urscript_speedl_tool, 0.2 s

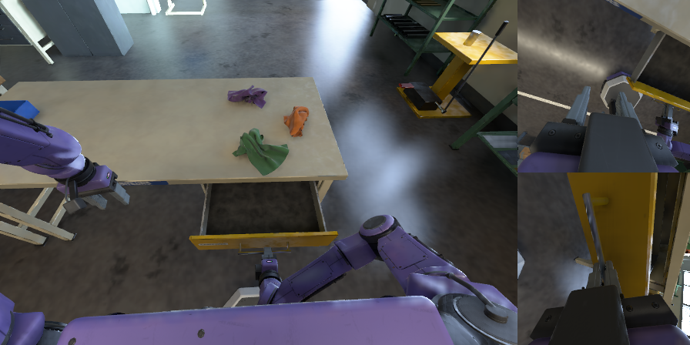R 33 765 184, -2 64 77, -2 -77 64, 10. L -402 491 255, 0 100 0, 97 0 23, 50. Base. Head -3 54. Camera 1474, 0 81 58, 100 0 0

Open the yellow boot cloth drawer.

speedl(in_tool([0.000, -0.019, -0.022, 0.00, 0.00, 0.00]), a=5) # right
rq_move(255) # right
speedl(in_tool([0.000, 0.000, 0.000, 0.00, 0.00, 0.00]), a=5) # left
rq_move(121) # left
set_base([0.000, 0.000, 0.00])
set_head([0.00, 0.00])
